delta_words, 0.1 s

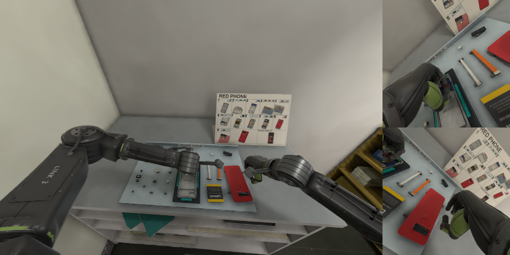R 241 486 300, -1 100 1, -7 -1 100, 5, tips 17 33 106, 18 61 108, 6 44 75, -10 40 66, -21 39 60. L 10 522 351, 0 100 0, -5 0 -100, 0, tips 17 -35 106, 19 -56 107, 7 -44 68, -10 -41 61, -21 -40 55. Base. Camera 557, 0 61 79, 100 0 0

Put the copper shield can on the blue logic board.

R right 0 tipaway 0 open 1t500500500i500500500m500500500l500500500 L down 2 tipaway 0 close 1t500498499i500502499m500500500r500500500l500500500 B500500500
